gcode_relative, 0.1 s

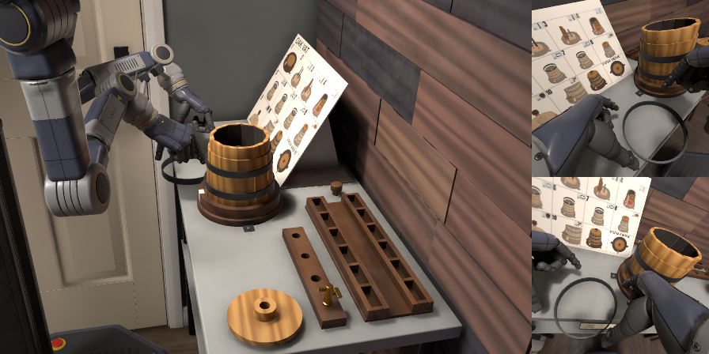R 318 72 63, 10 29 -95, 94 -34 -1, 66, tips 15 -9 124, 15 102 125, 6 43 75, -10 40 66, -21 39 60. L 366 196 48, -14 -40 -91, -94 34 -1, 66, tips 15 8 124, 15 -102 125, 6 -43 74, -10 -40 66, -22 -39 60. Base. Camera 236 -1140 703, 21 84 -50, 97 -22 3

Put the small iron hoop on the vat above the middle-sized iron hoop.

T1 G91 G1 X0.2 Y-0.1 Z-4.4 A0.0 B0.0 C0.0 S66.1
T2 G91 G1 X0.2 Y0.2 Z-0.3 A0.0 B0.0 C0.0 S66.5
